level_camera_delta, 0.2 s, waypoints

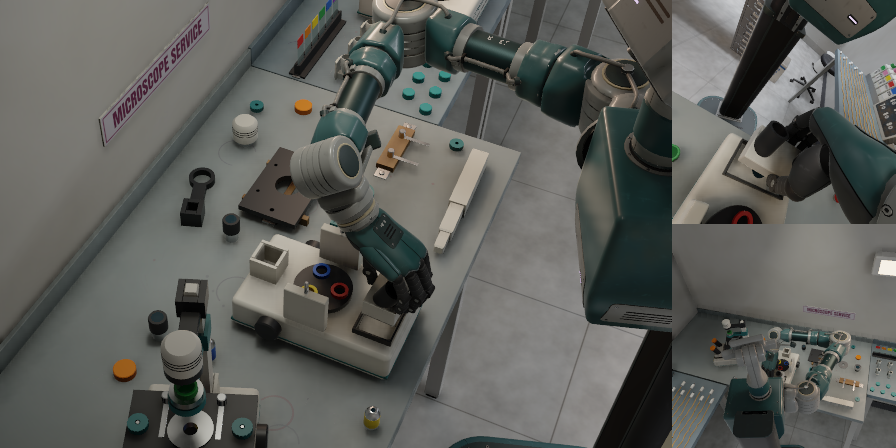R 133 1059 863, 1 100 1, 90 -1 -44, 44, tips 15 16 124, 20 75 125, 4 76 125, -13 76 121, -28 73 109. Base. Camera 1186, 4 73 68, 100 -5 0

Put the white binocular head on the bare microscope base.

R502516498500494500485t500526494i500484497m500492498r500497499l500500500 B500500500
